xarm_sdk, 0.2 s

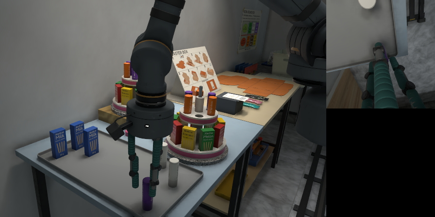R 415 321 75, 1 1 -100, -87 -50 -1, 42. Base. Camera 113 723 447, 52 -78 -34, -82 -57 4
arm.set_servo_cartesian([415.2, 320.8, 75.3, -179.4, 0.2, -60.3])
arm.set_gripper_position(277)
base.move(0.0, 0.0, 0.0)

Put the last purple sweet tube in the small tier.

arm.set_servo_cartesian([415.2, 320.9, 75.5, -179.3, 0.3, -60.3])
arm.set_gripper_position(144)
base.move(0.0, -0.1, 0.0)
